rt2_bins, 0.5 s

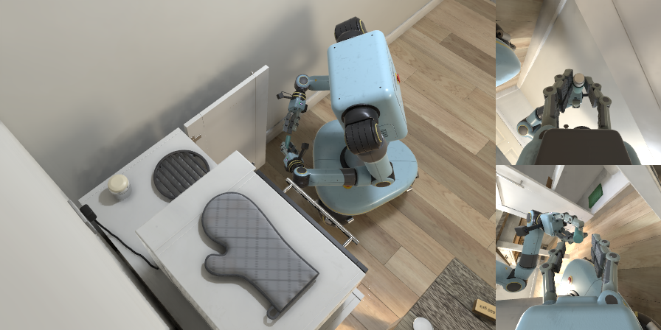R 341 -52 422, 23 93 -30, 45 -37 -81, 46. L 360 14 397, 22 -90 -38, 86 -1 52, 20. Camera 473 1041 2005, 3 -50 -87, -100 -3 -1

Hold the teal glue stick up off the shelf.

0 135 152 121 128 128 128 142 128 128 128 128 128 128 255
